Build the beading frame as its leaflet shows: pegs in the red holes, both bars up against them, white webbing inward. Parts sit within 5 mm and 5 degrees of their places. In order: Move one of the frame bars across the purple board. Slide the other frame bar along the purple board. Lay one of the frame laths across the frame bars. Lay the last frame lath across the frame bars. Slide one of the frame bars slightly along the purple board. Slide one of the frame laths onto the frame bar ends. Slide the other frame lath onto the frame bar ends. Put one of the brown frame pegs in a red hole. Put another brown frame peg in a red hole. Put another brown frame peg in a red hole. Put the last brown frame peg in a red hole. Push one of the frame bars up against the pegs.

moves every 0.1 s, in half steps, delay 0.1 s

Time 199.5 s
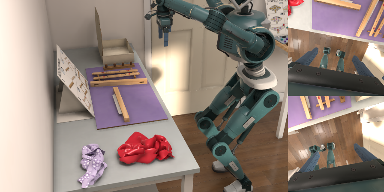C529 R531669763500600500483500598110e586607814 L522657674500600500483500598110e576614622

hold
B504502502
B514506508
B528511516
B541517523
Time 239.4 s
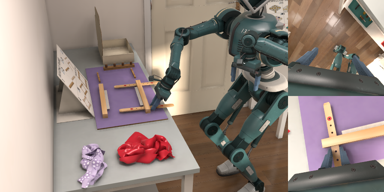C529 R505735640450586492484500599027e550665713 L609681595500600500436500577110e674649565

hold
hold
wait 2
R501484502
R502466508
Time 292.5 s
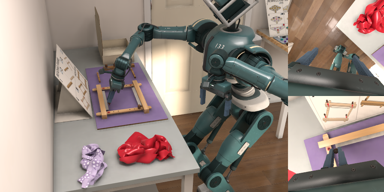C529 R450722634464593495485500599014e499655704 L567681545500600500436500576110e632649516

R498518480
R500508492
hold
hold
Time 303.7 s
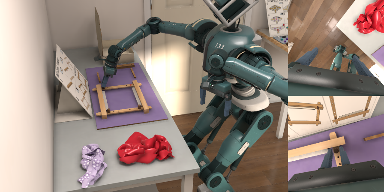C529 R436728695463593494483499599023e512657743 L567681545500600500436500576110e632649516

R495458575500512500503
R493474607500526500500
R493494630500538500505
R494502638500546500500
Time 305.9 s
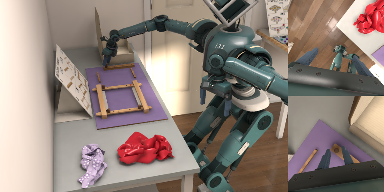C529 R434729767467593518548500588035e524659757 L567681545500600500436500576110e632649516

R499512498
R500508500500500500474
hold
R500502500
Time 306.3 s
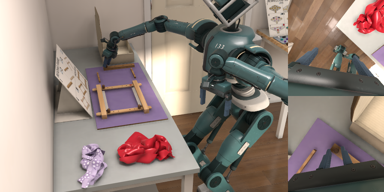C529 R433730767467593518548500588026e524659756 L567681545500600500436500576110e632649516

hold
hold
hold
R500482500
R501464498
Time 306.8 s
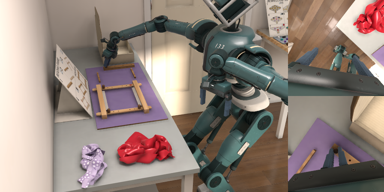C529 R433730767467593518548500588014e524659756 L567681545500600500436500576110e632649516

R507452489
R516454476500498500500
R534462446500490500500
R554474417500480500500
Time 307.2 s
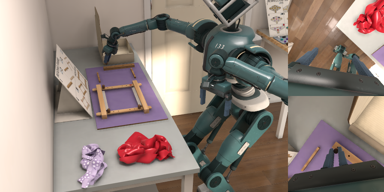C529 R435722765467593518547500588014e527657759 L567681545500600500436500576110e632649516

R569490396500470500500
R577504387499462498500
R579510382499460498500
R579510380499460498500
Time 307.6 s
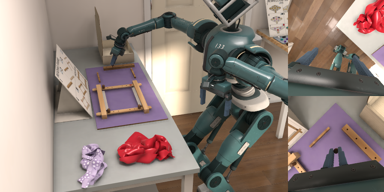C529 R448719744464592511528499596014e537657766 L567681545500600500436500576110e632649516

R577510381499460498500
R577510383499458498500
R572512393498462499500
R564516408498470499500
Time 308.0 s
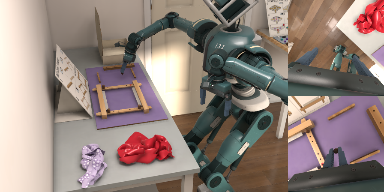C529 R466721716462593499496499600014e540658768 L567681545500600500436500576110e632649516

R546522432499480498500e483496491
R529526458e481496491
R515520479e488498493
R506510492
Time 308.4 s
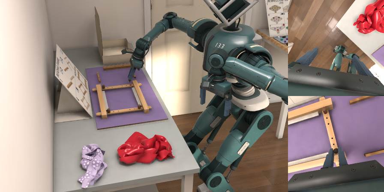C529 R475725703463593495484499599014e537657766 L567681545500600500436500576110e632649516

R499502498
hold
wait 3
R500502500
R498504501
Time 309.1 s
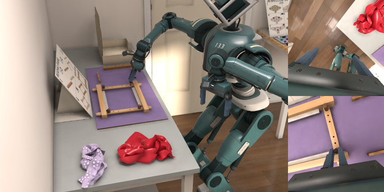C529 R475726703463593495484499599014e537657766 L567681545500600500436500576110e632649516

R498508501
R500510500
R501512502
R501512502
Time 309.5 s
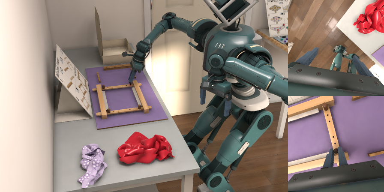C529 R474727703463593495484499599014e536658766 L567681545500600500436500576110e632649516

R500512500
R500512500
R500510500
hold
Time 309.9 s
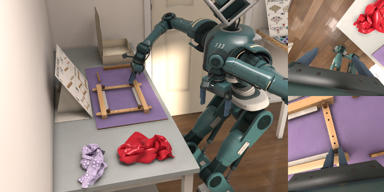C529 R475730703463593495484499599014e536658765 L567681545500600500436500576110e632649516

hold
R500500500500498500510
R500500500500498500508
hold
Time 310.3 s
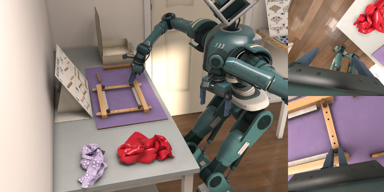C529 R475731703463593494483499599014e536658765 L567681545500600500436500576110e632649516

hold
hold
hold
hold
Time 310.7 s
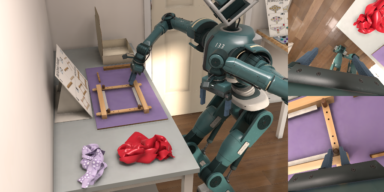C529 R475731703463593494483499599022e536658765 L567681545500600500436500576110e632649516

hold
R501482498
R504464493500502500500
R510454476500504500500
R513456461500510500504
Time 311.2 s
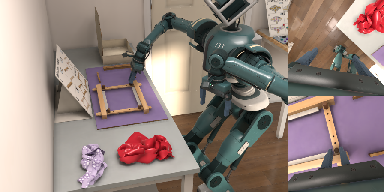C529 R475727703463593494484499599022e536658766 L567681545500600500436500576110e632649516

R514472462497526497500e466488477 Le501500502
R512490471496546495505
R512500478496558493500
R513504475496562493504
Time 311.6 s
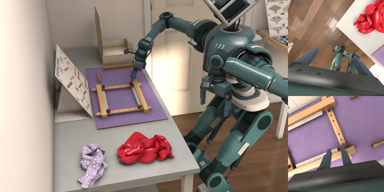C529 R478721695465593502508501600029e528655760 L567681545500600500436500576110e632649516

R513504475496562493500
R513502475496562493503
R514502477496564493500e459492456
R514504477496564493503
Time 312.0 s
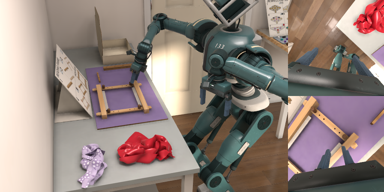C529 R480721690471595512547503588036e521655753 L567681545500600500436500576110e632649516

R513504475494564495500
R515504474494564495503
R515502473496562493500
R515502473496560493500
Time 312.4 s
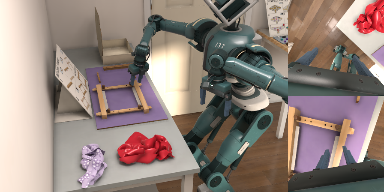C529 R484722684485597520585503552042e512655743 L567681545500600500436500576110e632648516

R517506466496550495500e478498463
R519512459497536497500
R518514455498520499500
R515514460499508498503
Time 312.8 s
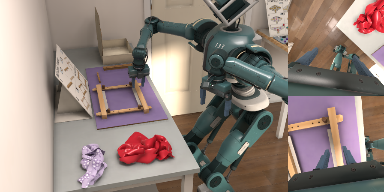C529 R488724676495598521598501522042e508656735 L567681545500600500436500576110e632649516

R509510474
R505506488
R501502498
hold
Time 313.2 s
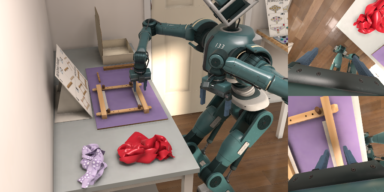C529 R489726671496598521598500520045e506656732 L567681545500600500436500576110e632649516

hold
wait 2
R500516500
R500532500
R500536500
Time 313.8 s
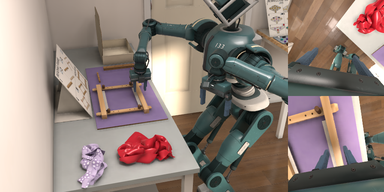C529 R489728671496598521598500520045e506658731 L567681545500600500436500576110e632649516

R500528500500500500472
R500516500
hold
R500502500
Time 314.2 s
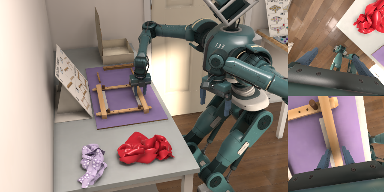C529 R489733671496598521598500520029e506660731 L567681545500600500436500576110e632649516

hold
hold
R496500499
R494500500500502500500
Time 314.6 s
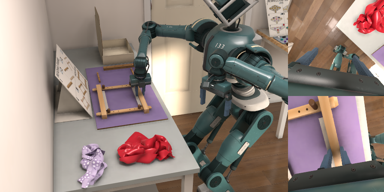C529 R489733671496598521598500520025e506660731 L567681545500600500436500576110e632649516

R493500498
R493500498
R493500498
R493500498
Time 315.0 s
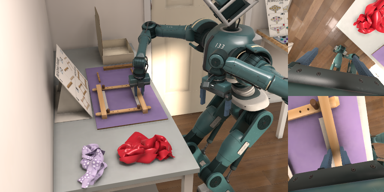C529 R488733671496598521598500519025e505660730 L567681545500600500436500576110e632649516

R493500496
R493500496
R493500498
R496500499
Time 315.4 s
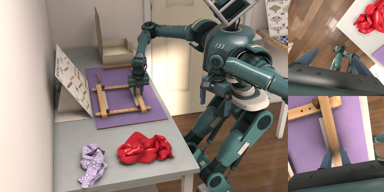C529 R486733670496598521598500519025e505660729 L567681545500600500436500576110e632649516

R496500499
hold
hold
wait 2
R500500500500500500512
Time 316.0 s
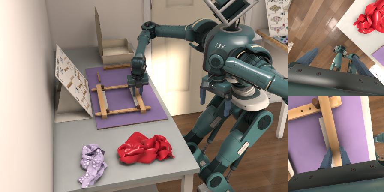C529 R486733670496598521598500520025e505660729 L567681545500600500436500576110e632649516

hold
hold
hold
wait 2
R500476500
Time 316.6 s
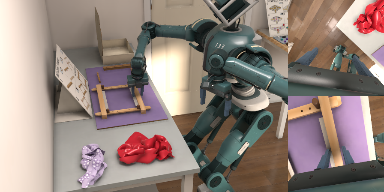C529 R486733670496598521598500520037e505660729 L567681545500600500436500576110e632649516

R502452499500500500513
R504438501
R505436503500500500522
R505436503
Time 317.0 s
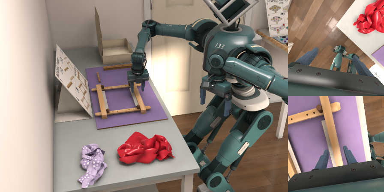C529 R486724670496598521598500520050e505657730 L567681545500600500436500576110e632649516

R504436501502500499518
R506436500e503470503
R506438500500500500515e504466501
R505442503
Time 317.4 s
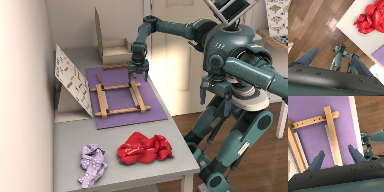C529 R488709670496598521598500520081e507649732 L567681545500600500436500576110e632649516

R505450503
R502470501
hold
R500500500502500499500
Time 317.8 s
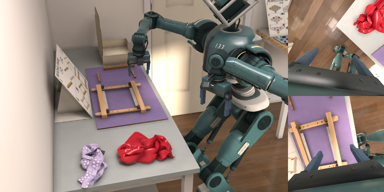C529 R488700671496598521598500520087e507646733 L567681545500600500436500576110e632649516

hold
hold
hold
hold
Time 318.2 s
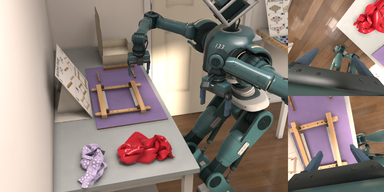C529 R488700671496598522598500520087e507646732 L567681545500600500436500576110e632649516

hold
hold
hold
hold
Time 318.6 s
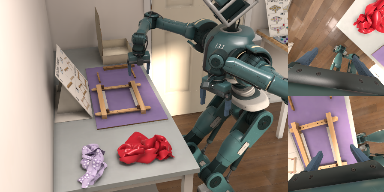C529 R488700671496598522598500520087e507646732 L567681545500600500436500576110e632649516

hold
hold
hold
hold
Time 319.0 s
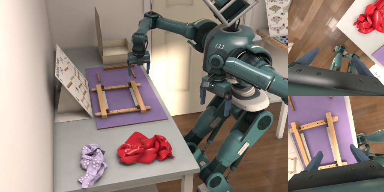C529 R488700671496598522598500520087e507646732 L567681545500600500436500576110e632649516

done
